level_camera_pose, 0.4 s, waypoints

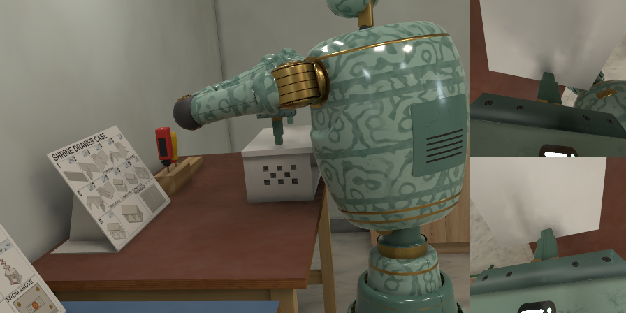R 165 308 1970, -2 100 0, -98 -2 21, 0. L 97 311 1630, -1 100 1, 97 1 -22, 0. Base. Camera 1297, -2 21 98, 99 11 0
R541577742498600500402498521000 L524578657499600501597501478000 B500500500

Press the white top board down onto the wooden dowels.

R558580739498600499403498522000 L539580654499600501598501478001
